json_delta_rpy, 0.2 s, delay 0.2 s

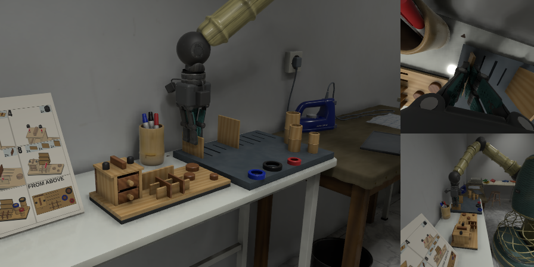R 731 27 70, 1 -1 -100, -10 -99 1, 4. Camera 21 766 377, 65 -71 -28, -73 -68 2

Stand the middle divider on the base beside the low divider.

{"arm": {"position": {"x": -0.4, "y": 1.0, "z": 13.6}, "grip": 0.00}}
